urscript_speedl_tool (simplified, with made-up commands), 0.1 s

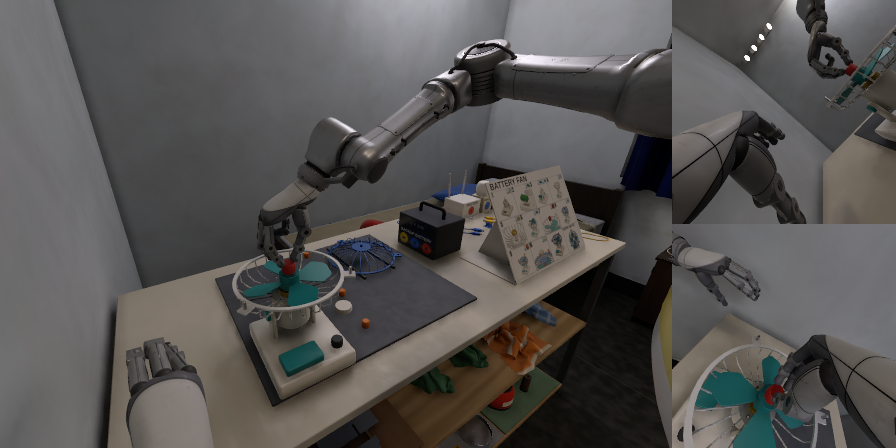R -97 290 521, 1 100 1, -94 1 -33, 11, tips 17 38 133, 26 65 136, 7 65 135, -11 44 68. L -215 350 262, -60 59 55, 24 78 -58, 104, tips 9 10 133, 25 -112 135, 7 -113 135, -11 -113 131. Base. Camera 507, 0 39 92, 100 1 0

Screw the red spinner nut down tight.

right: speedl(in_tool([-0.001, -0.007, -0.001, -0.01, 0.03, 1.79]), a=5)
right: rq_move(255)
right: set_thumb([0.002, 0.010, -0.003])
right: set_index([-0.003, -0.014, -0.010])
right: set_middle([0.000, -0.012, -0.001])
right: set_ring([0.000, 0.000, 0.000])
left: speedl(in_tool([0.000, 0.000, 0.000, 0.00, 0.00, 0.00]), a=5)
left: rq_move(0)
left: set_thumb([0.000, 0.000, 0.000])
left: set_index([0.000, 0.000, 0.000])
left: set_middle([0.000, 0.000, 0.000])
left: set_ring([0.000, 0.000, 0.000])
set_base([0.000, 0.000, 0.00])
